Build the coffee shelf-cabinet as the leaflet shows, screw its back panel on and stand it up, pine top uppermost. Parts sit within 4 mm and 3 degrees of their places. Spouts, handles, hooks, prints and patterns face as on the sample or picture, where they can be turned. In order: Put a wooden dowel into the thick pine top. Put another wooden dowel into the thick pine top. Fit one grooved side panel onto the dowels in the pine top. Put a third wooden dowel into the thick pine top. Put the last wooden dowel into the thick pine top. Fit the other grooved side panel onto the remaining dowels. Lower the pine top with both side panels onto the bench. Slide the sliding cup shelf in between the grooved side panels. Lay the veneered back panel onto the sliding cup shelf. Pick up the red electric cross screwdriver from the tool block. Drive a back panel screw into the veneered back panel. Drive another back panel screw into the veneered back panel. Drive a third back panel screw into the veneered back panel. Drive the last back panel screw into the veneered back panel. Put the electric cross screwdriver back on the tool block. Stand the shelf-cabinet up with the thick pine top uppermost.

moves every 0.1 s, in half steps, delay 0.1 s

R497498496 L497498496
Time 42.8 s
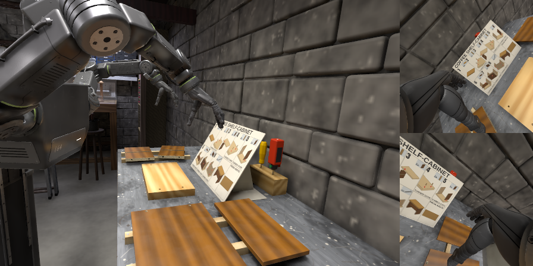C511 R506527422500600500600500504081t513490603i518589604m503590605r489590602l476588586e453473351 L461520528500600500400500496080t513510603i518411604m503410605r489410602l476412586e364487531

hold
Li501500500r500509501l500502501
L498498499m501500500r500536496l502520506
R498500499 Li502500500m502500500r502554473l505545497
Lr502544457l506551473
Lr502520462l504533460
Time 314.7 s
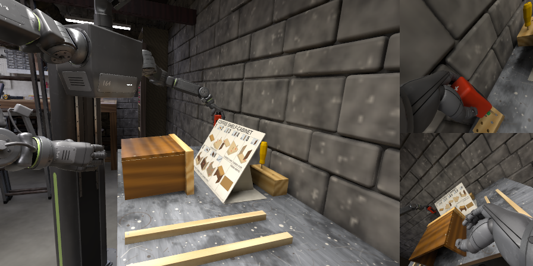C511 R434541382491522597599513507030t512518604i518561605m503561606r490562602l477563592e383464343 L533548597502600493400502508036t512484604i519434605m505436605r491464547l482465543e439485591

L498506499
L498508499
L498510499
L497508501
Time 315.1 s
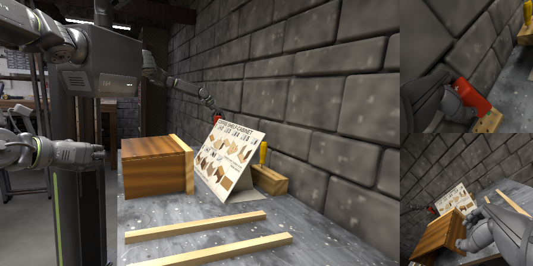C511 R434541382491522597599513507030t512518604i518561605m503561606r490562602l477563592e383464343 L533549597502600493400502508036t512484604i519434605m505436605r491464547l482465543e439485591

L496508500
hold
hold
hold
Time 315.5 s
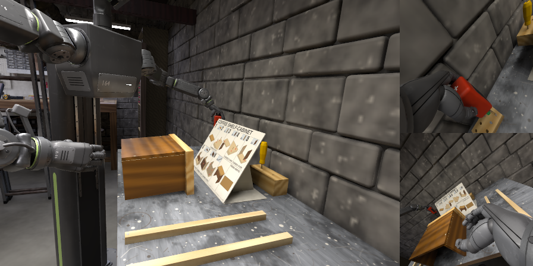C511 R433541382491522597599513507030t512518604i518561605m503561606r490562602l477563592e383464343 L533549597502600493400503508036t512484604i519434605m505436605r491464547l482465543e440485591

hold
hold
hold
hold
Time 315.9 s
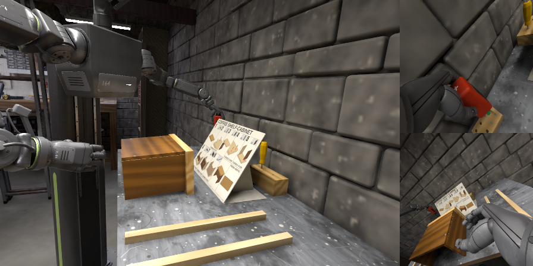C511 R433541382491522597599513507030t512518604i518561605m503561606r490562602l477563592e383464343 L533549597502600493400503508036t512484604i519434605m505436605r491464547l482465543e440485591

hold
hold
hold
hold
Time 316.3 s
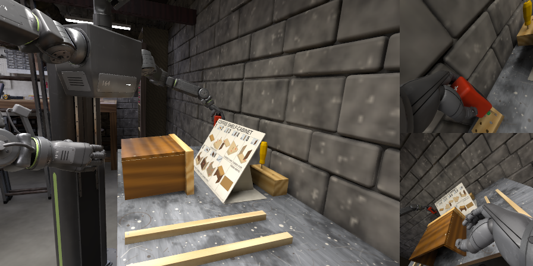C511 R433541382491522597599513507030t512518604i518561605m503561606r490562602l477563592e383464343 L533549597502600493400503508036t512484604i519434605m505436605r491464547l482465543e440485591

hold
hold
hold
L499490502m500516495
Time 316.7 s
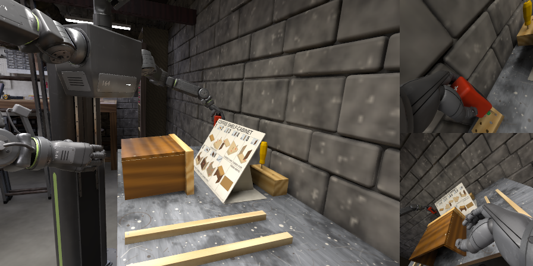C511 R433541382491522597599513507030t512518604i518561605m503561606r490562602l477563592e383464343 L533549597502600493400503508036t512484604i519434605m505436605r491464547l482465543e440485591

L497474501
L498456499
L497442496
L491436491500502500500
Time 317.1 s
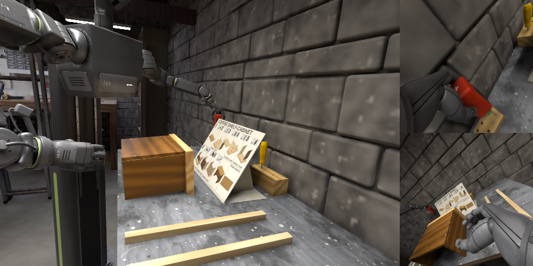C511 R434541382490522597599513507030t512518604i518561605m503561606r490562602l477563592e383464343 L533545597502600493400502508036t512484604i520434605m505436605r491464547l482465543e439484591

L485436481500504500500
L472438454500512500500e463498501
L458442424500520500500
L446442404500526500500
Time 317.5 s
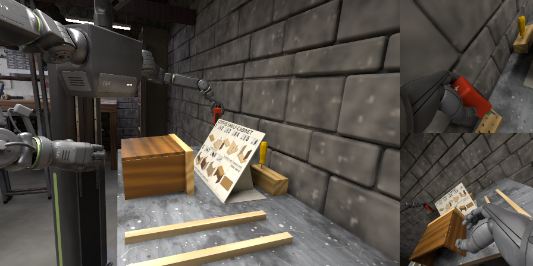C511 R434541382490522597599513507030t512518604i518561605m503561606r490562602l477563592e383464343 L530535592501600493401502512036t512484604i520434605m505436605r491464547l482465543e435482592

L439442392500530500500
L439440387500532500500e452496497
L440440385500534500500e463498497
L444438387500536500500t505467488e477498497
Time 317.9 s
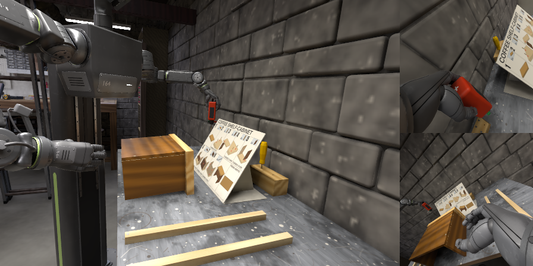C511 R434541382490522597599513507030t512518604i518561605m503561606r490562602l477563592e383464343 L521525574500600494404502529036t512484604i520434605m505436605r491464547l482465543e426481592

L447436389500538500500e485496499
L450436388500542500500e500496500
L452434385500544500500e512496502
L455432384500548500500e529498504
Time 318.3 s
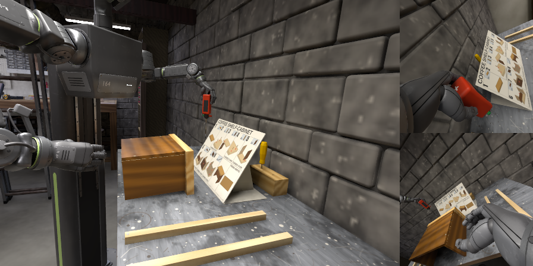C511 R434541382490522597599513507030t512518604i518561605m503561606r490562602l477563592e383464343 L512515555500600495413502550036t513484604i520434605m505436605r491464547l482465543e422481591

L459432384500550500500
L464434384500554500500
L467434381500558500500
L469438378502562501500e599468500
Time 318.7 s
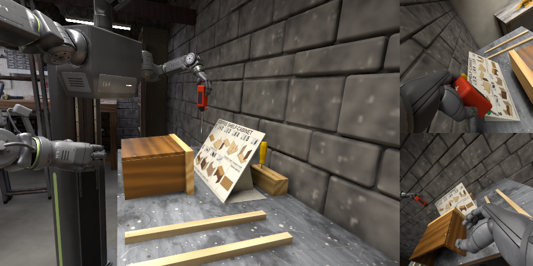C511 R434541382491522597599513507030t512518604i518561605m503561606r490562602l477563592e383464343 L505504535499600497432501573036t513484604i520434605m505436605r491464547l482465543e429479592

L469444373502566501500
L470454372502568501500
L469464369500570500500
L466476367500568500500
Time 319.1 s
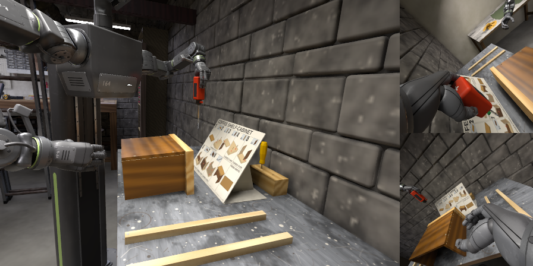C511 R434541382490522597599513507030t512518604i518561605m503561606r490562602l477563592e383464343 L501495514498600500464499593036t513484604i520434605m505436605r491464547l482465543e447474591

L461488367500566500500
L457498367500560500500
L453508369500556500500
L448516371499552502500e622482408
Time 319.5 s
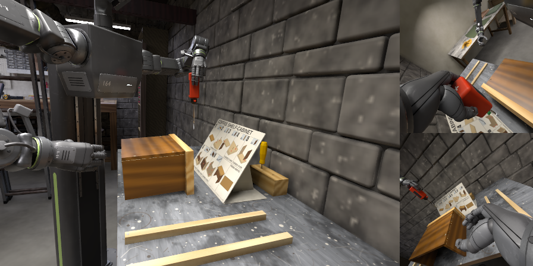C511 R434541382490522597599513507030t512518604i518561605m503561606r490562602l477563592e383464343 L495493491498600502502498600036t513484604i520434605m505436605r491464547l482465543e471470582

L444522374499548502500e615484397
L441524375500544500500e608484385
L440528378500540500500e597486375
L440530385500536500500
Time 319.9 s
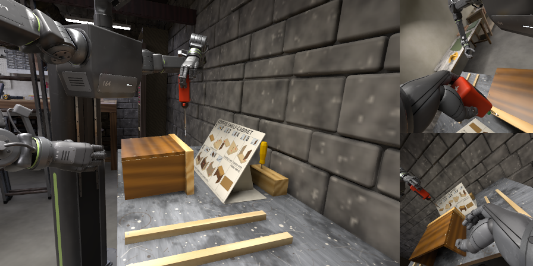C511 R434541382491522597599513507030t512518604i518561605m503561606r490562602l477563592e383464343 L486497469499600503529497596036t513484604i520434605m505436605r491464547l482465543e492467565

L445530394500530500500
L452524414498524499500
L463516438497518501500
L477508466
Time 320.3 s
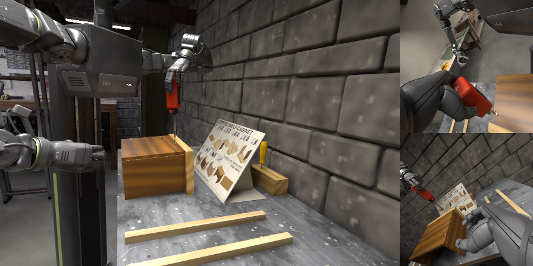C511 R434541382490522597599513507030t512518604i518561605m503561606r490562602l477563592e383464343 L477502452500600504546496589036t513484604i520434605m505436605r491464547l482465543e505466544

hold
L496500498t502467487
hold
hold
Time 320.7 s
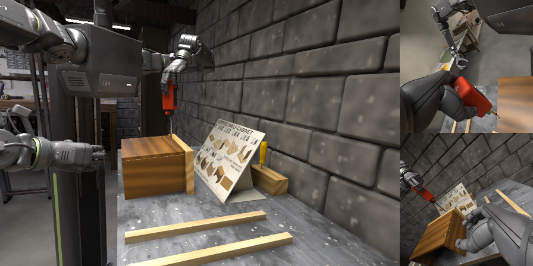C511 R434541382491522597599513507030t512518604i518561605m503561606r490562602l477563592e383464343 L475503449499600504548497587036t512484604i520434605m505436605r491464547l482465543e507466538

hold
hold
L500498504
L499498506
hold
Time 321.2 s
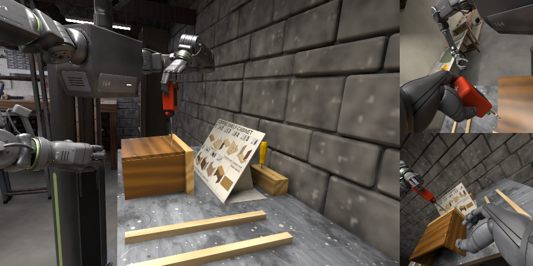C511 R434541382491522597599513507030t512518604i518561605m503561606r490562602l477563592e383464343 L476503449499600503548497588036t512484604i520434605m505436605r491464547l482465543e507467538

hold
hold
L503504504
L505510503503500499500
L505512503
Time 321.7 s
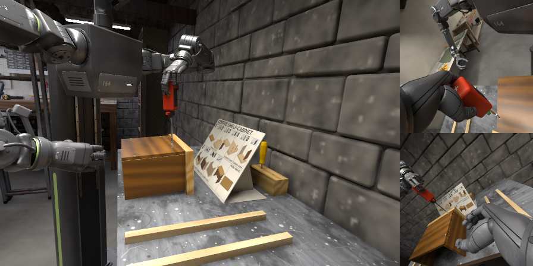C511 R434541382491522597599513507030t512518604i518561605m503561606r490562602l477563592e383464343 L476504449499600503548497588036t512484604i520434605m505436605r491464547l482465543e507467538

L502510501t504467488i499516496
L499506502
hold
hold
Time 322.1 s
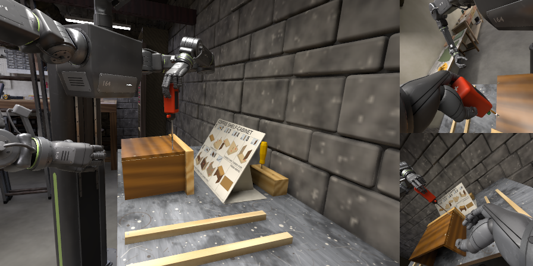C511 R434541382491522597599513507030t512518604i518561605m503561606r490562602l477563592e383464343 L477506449499600505548496588036t512484604i520434605m505436605r491464547l482465543e507468538

L498498504
hold
hold
L498498504497500501500
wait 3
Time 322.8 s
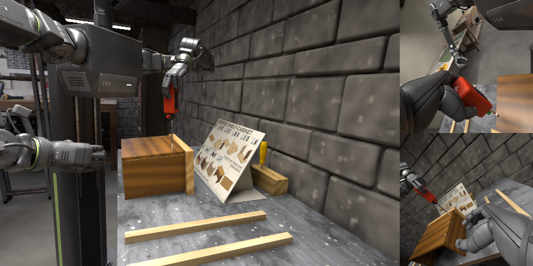C511 R434541382491522597599513507030t512518604i518561605m503561606r490562602l477563592e383464343 L476506449499600504548497588036t512484604i520434605m506436605r491464547l482465543e507468539

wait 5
L499498502
L499500502
L499502502
L498504504t505467488
L498504504
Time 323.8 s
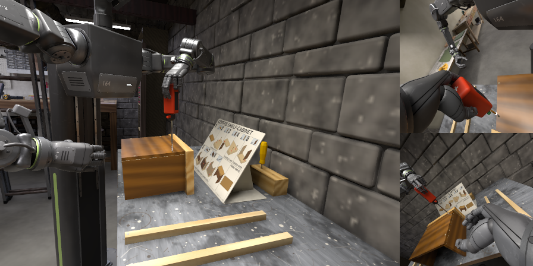C511 R434541382491522597599513507030t512518604i518561605m503561606r490562602l477563592e383464343 L477507449499600504548497588036t512484604i520434605m506436605r491464547l482465543e507469539

L498504504
L498506504
L498506504
hold
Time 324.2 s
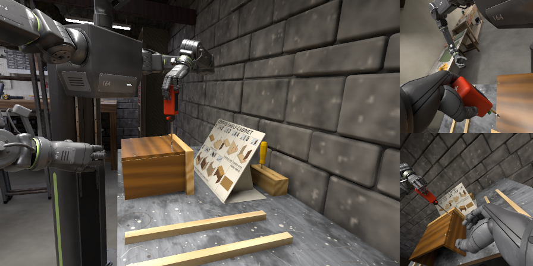C511 R434541382491522597599513507030t512518604i518561605m503561606r490562602l477563592e383464343 L477508449499600504548497588036t513484604i520434605m506436605r491464547l482465543e507469539

hold
hold
hold
hold
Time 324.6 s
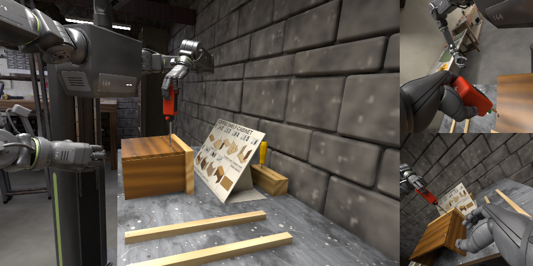C511 R433541382491522597599513507030t512518604i518561605m503561606r490562602l477563592e383464343 L476508449499600503548498588036t514484604i520434605m506436605r491464547l482465542e507469539

L498494504
L496484503
L496474500
L495470502
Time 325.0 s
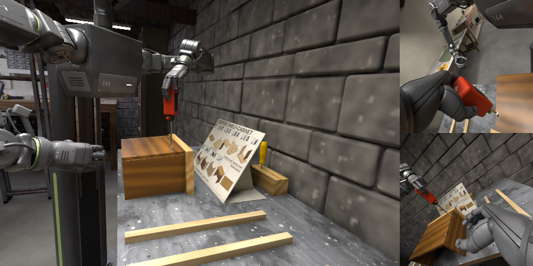C511 R434541382491522597599513507030t512518604i518561605m503561606r490562602l477563592e383464343 L476508449499600504548497588036t514484604i520434605m506436605r491464547l482465542e507469539

L496476503
hold
Lt502467488
hold
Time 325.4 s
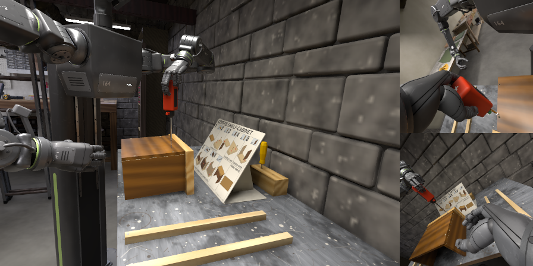C511 R434541382491522597599513507030t512518604i518561605m503561606r490562602l477563592e383464343 L476504449499600504548497588036t514484604i520434605m506436605r491464547l482465542e507467538

hold
L500504500501500498500e501494498
L501508498500500496500
L501510498
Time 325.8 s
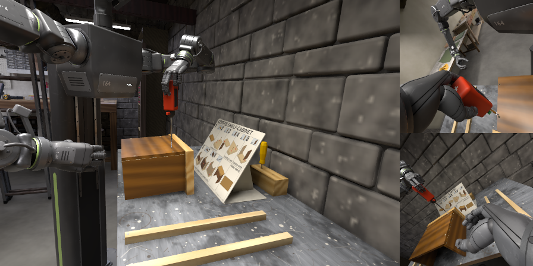C511 R434541382491522597599513507030t512518604i518561605m503561606r490562602l477563592e383464343 L476504449499600504548497588036t513484604i520434605m506436605r491464547l482465542e507467538

L499508502
L498506504
hold
L499500502
